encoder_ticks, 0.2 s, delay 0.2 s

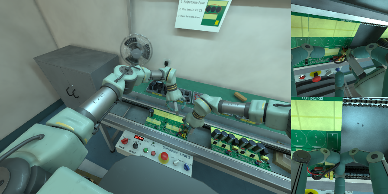R joints 90 18 -117 85 -109 68 -13, 545 -50 91, 7 3 -100, -46 -89 -6, 0, tips 0 -7 132, 5 5 133, -6 5 132. L joints 88 9 -111 48 -72 82 -42, 595 42 157, -20 -44 -88, 71 -68 18, 55, tips 0 35 136, 31 -18 137, -31 -18 137. Torso joints 370. Base. Head 22 42. Camera 105 75 684, 68 26 -68, 38 -93 3
3068,2251,713,3011,805,2823,1897,0,0,-7,132,5,5,133,-6,5,132,3052,2156,782,2596,1230,2983,1567,55,0,35,136,31,-18,137,-31,-18,137,370,0,0,2048,2299,2527

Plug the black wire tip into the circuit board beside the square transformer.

3068,2251,713,3009,805,2823,1895,31,0,18,109,-24,-14,94,22,-13,96,3052,2155,782,2596,1230,2983,1567,55,0,35,136,31,-18,137,-31,-18,137,370,0,0,2048,2298,2527
